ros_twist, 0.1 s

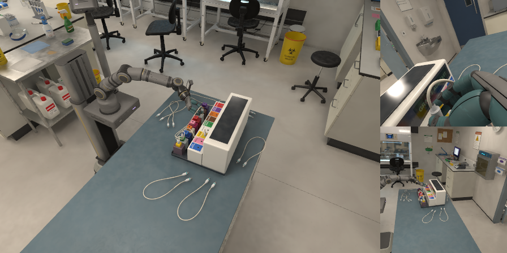R 745 77 1099, 89 22 -40, 19 -98 -10, 8, tips 12 28 104, 20 48 105, 5 49 105. Base. Camera 1159 -793 1977, -34 60 -72, 88 48 -1

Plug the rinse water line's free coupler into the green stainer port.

twist: {linear: {x: 0.085, y: 0.042, z: -0.116}, angular: {x: -0.17, y: 0.00, z: 0.12}}
gripper: {position: 0.000}
thumb: {thumb_x: 0.000, thumb_y: 0.000, thumb_z: 0.000}
index: {index_x: 0.000, index_y: 0.000, index_z: 0.000}
middle: {middle_x: 0.000, middle_y: 0.000, middle_z: 0.000}
cmd_vel: {linear: {x: 0.000, y: 0.000}, angular: {z: 0.00}}
